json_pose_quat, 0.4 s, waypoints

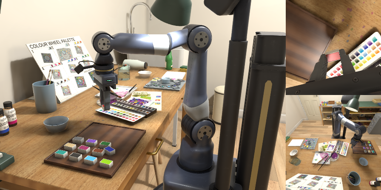R 368 218 80, 2 -1 -100, 72 -69 2, 29. Base. Camera -57 970 402, 33 -89 -32, -94 -35 -1
{"arm": {"position": [0.368, 0.218, 0.080], "rotation": [0.007, 0.920, 0.392, 0.007], "gripper": 0.029}, "base": [0.000, 0.000, 0.000]}

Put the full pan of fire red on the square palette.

{"arm": {"position": [0.374, 0.071, 0.083], "rotation": [0.016, 0.948, 0.318, 0.017], "gripper": 0.020}}
